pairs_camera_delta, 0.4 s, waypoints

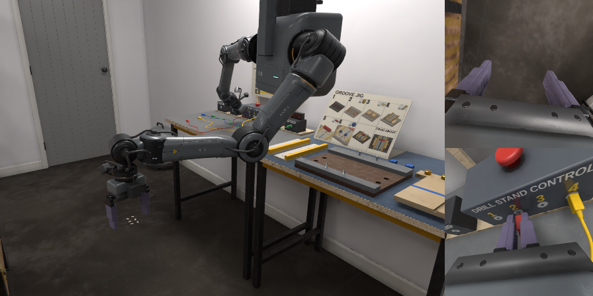R 163 -231 2139, 54 36 76, 58 49 -65, 12. L -267 198 921, -1 94 33, 67 -24 70, 94. Base. Camera 527, 0 -95 -32

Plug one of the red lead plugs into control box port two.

R: position x=+14 y=-5 z=+8 rotation rx=+0.3 ry=+0.0 rz=+0.2 grip=-12 | L: position x=+0 y=+0 z=+0 | base forward=+0 left=+0 turn_left=+0.0
